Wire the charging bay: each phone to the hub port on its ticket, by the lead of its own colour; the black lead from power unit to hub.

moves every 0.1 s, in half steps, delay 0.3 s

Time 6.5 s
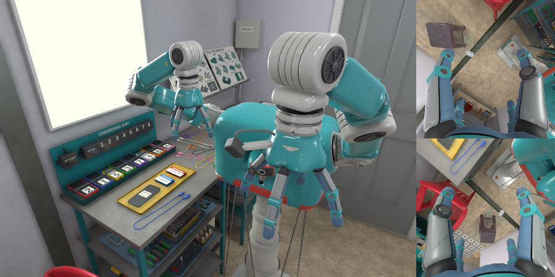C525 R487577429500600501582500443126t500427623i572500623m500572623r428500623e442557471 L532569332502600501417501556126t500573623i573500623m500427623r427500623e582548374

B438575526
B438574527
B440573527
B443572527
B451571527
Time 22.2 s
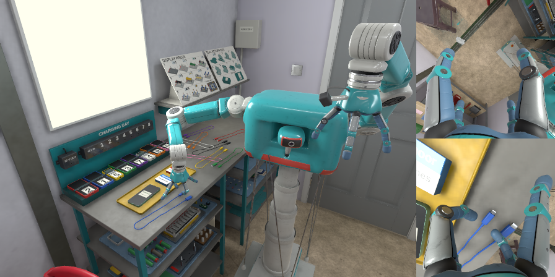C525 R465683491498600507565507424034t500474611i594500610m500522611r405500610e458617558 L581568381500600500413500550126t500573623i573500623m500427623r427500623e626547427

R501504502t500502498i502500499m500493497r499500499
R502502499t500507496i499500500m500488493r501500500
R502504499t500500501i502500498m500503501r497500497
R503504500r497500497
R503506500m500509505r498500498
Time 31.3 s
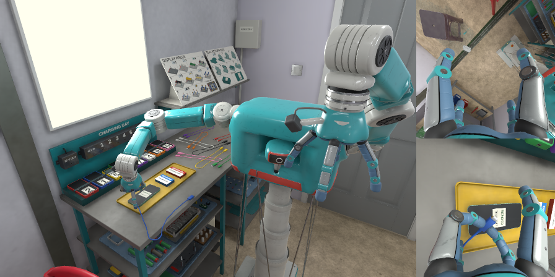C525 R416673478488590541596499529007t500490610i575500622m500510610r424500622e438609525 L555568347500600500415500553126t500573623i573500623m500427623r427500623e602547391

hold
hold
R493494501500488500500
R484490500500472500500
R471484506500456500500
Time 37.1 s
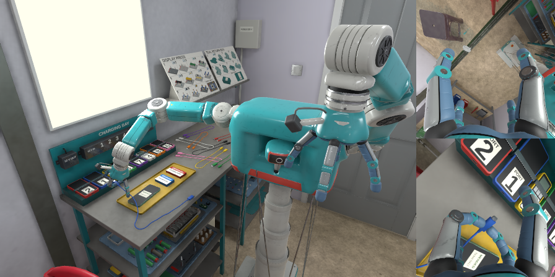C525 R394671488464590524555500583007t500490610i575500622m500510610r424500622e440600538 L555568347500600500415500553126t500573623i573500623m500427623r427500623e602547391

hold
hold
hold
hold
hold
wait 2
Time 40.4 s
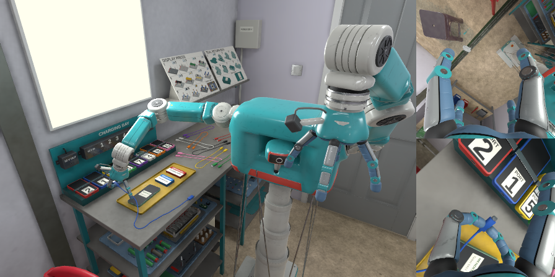C525 R393672488464590524555500583007t500490610i598500606m500510610r402500607e440600538 L555568347500600500415500553126t500573623i573500623m500427623r427500623e602547391

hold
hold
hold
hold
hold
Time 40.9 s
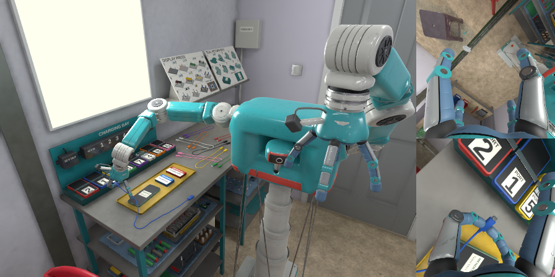C525 R393672488464590524555500583007t500490610i598500606m500510610r402500607e440600538 L555568347500600500415500553126t500573623i573500623m500427623r427500623e602547391

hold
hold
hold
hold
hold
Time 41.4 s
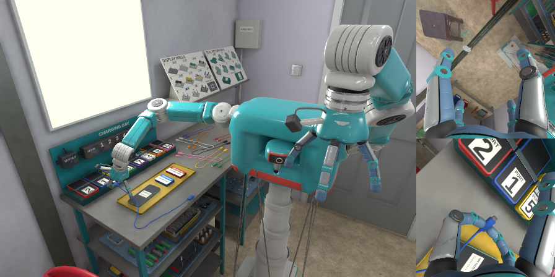C525 R393672488464590524555500583007t500490610i598500606m500510610r402500607e440600538 L555568347500600500415500553126t500573623i573500623m500427623r427500623e602547391

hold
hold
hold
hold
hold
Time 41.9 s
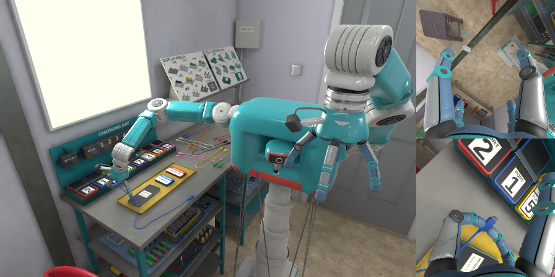C525 R393672488464590524555500583007t500490610i598500606m500510610r402500607e440600538 L555568347500600500415500553126t500573623i573500623m500427623r427500623e602547391

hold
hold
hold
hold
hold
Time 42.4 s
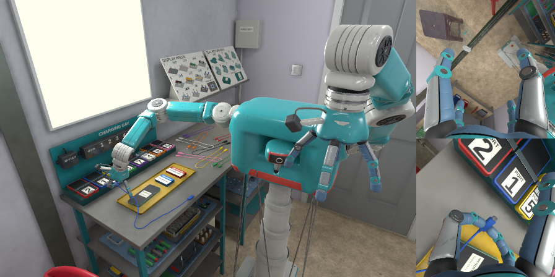C525 R393672488464590524555500583007t500490610i598500606m500510610r402500607e440600538 L555568347500600500415500553126t500573623i573500623m500427623r427500623e602547391

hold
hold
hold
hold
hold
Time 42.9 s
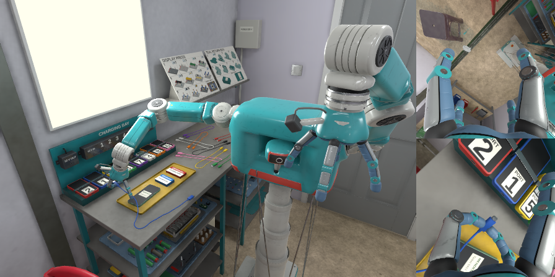C525 R393672488464590524555500583007t500490610i598500606m500510610r402500607e440600538 L555568347500600500415500553126t500573623i573500623m500427623r427500623e602547391

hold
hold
R494504505499500493500
R487514509498502486500
R479522515495502478500
R475526517493502474500
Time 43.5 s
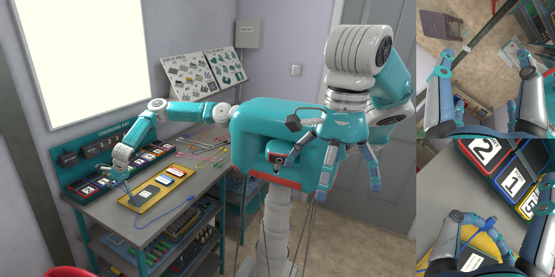C525 R393673488465591524555500583007t500490610i598500606m500510610r402500607e440600538 L555568347500600500415500553126t500573623i573500623m500427623r427500623e602547391

R473522518493504477500
R477518517494502481500
R482508516497502490500
R488502510499500496500
R494498505
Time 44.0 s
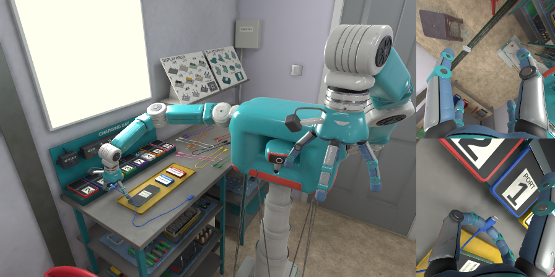C525 R387679492485597520557492582007t500490610i598500606m500510610r402500607e439605535 L555568347500600500415500553126t500573623i573500623m500427623r427500623e602547391

R498496501500500500500
hold
hold
hold
hold
hold
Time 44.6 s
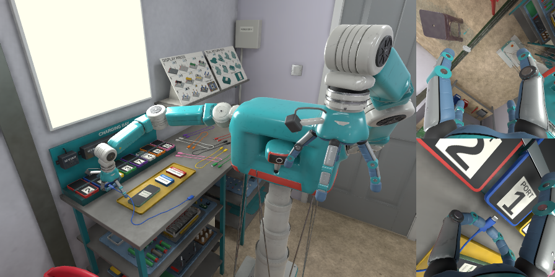C525 R384680494488597519556491582007t500490610i598500606m500510610r402500607e439607533 L555568347500600500415500553126t500573623i573500623m500427623r427500623e602547391

hold
hold
hold
hold
hold
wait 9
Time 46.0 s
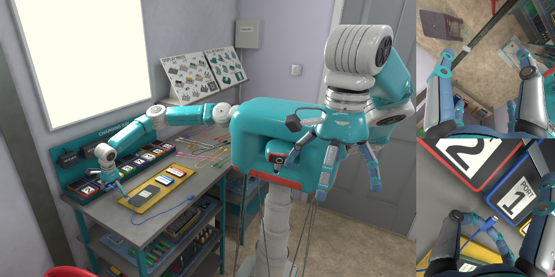C525 R384680494488597519556491582007t500490610i598500606m500510610r402500607e439607533 L555568347500600500415500553126t500573623i573500623m500427623r427500623e602547391

hold
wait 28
R498498504
R497498508499500498500
R494498508
R494496508
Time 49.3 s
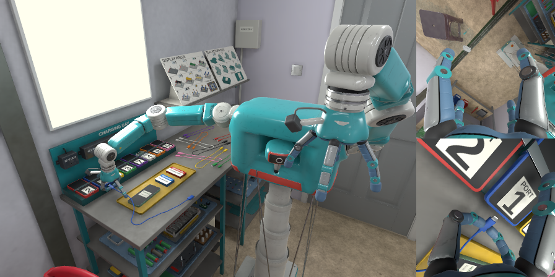C525 R384680494488597519556491582007t500490610i598500606m500510610r402500607e439607533 L555568347500600500415500553126t500573623i573500623m500427623r427500623e602547391

R495494504500500503500
R494492505501500504500
R497494505
hold
hold
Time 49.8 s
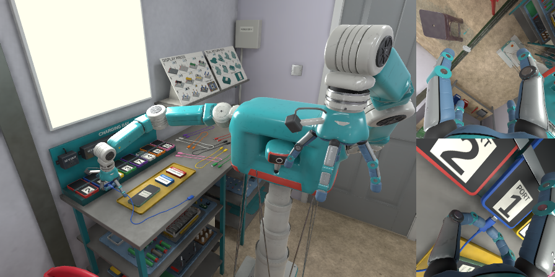C525 R383680495488598519556491582007t500490610i598500606m500510610r402500607e439607533 L555568347500600500415500553126t500573623i573500623m500427623r427500623e602547391

hold
hold
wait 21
Rt500504498i498500502m500491494r502500502
Rt500514489i496500503m500480482r503500503
Rt500521479i495500505m500471466r505500504
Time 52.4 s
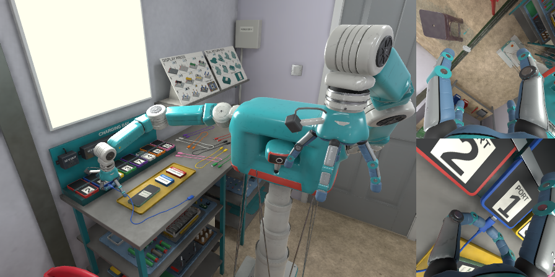C525 R383680495488597519556491582007t500490610i598500606m500510610r402500607e439607533 L555568347500600500415500553126t500573623i573500623m500427623r427500623e602547391

Rt500524474i495500504m500469459r505500504
Ri495500504r505500504
Ri495500504r505500504
R497494505t500524473i495500504m500468458r505500504
R495492507i494500504r506500504
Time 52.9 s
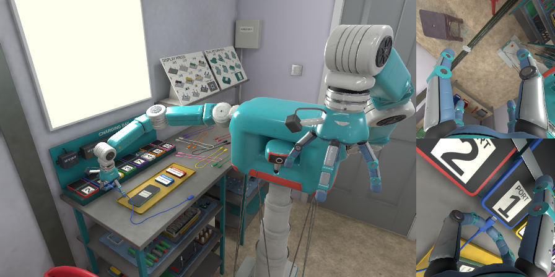C525 R383680495487597519556491582007t500490611i593500611m500511611r407500611e439607533 L555568347500600500415500553126t500573623i573500623m500427623r427500623e602547391

R492492509501500502500t500524472i494500504m500467457r506500504
R489490512i494500504r506500504
R488490513503500503500i494500503m500467456r506500503
R485490516t500524471i494500503m500467454r506500503
R483492517i494500503r506500503
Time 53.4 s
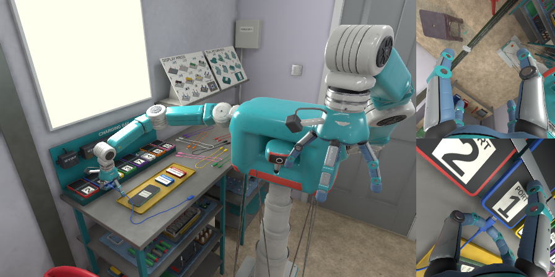C525 R383680495488597519556491583006t500491611i585500617m500511612r415500616e439607533 L555568347500600500415500553126t500573623i573500623m500427623r427500623e602547391

R486492517501502504500
R486492517
Ri495500503r503500502
hold
hold
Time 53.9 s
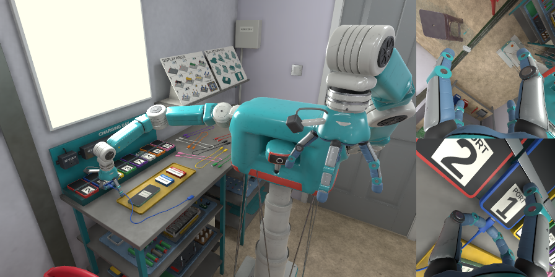C525 R382679495487597519556491583006t500491612i581500619m500511612r422500620e439607533 L555568347500600500415500553126t500573623i573500623m500427623r427500623e602547391

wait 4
R487492516
R490490513
R490490513501500502500
R492490512
hold
R490492513
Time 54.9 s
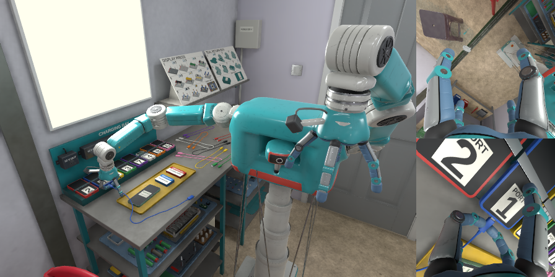C525 R382679495486597520556491583006t500491612i581500619m500511612r423500621e439606533 L555568347500600500415500553126t500573623i573500623m500427623r427500623e602547391

hold
R489492515
hold
R487490516
hold
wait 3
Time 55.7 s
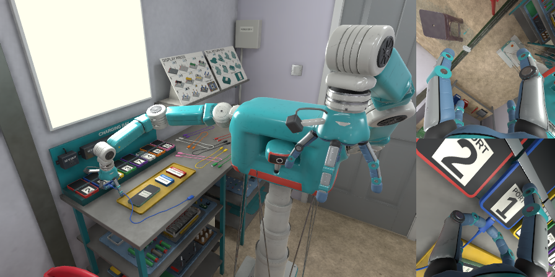C525 R382679495487597519555491583006t500491612i581500619m500511612r424500622e439606533 L555568347500600500415500553126t500573623i573500623m500427623r427500623e602547391

hold
hold
R489490515
R490490513
hold
hold
hold
R487490516
R486490517
R484490519
hold
R483490520
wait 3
